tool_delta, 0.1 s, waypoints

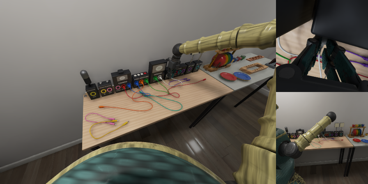R 297 499 698, 0 100 1, 93 0 37, 13. Base. Head 5 46. Camera 1414, 0 72 70, 100 0 0

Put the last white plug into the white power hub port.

R501500500501501500515 B500500500 E501498
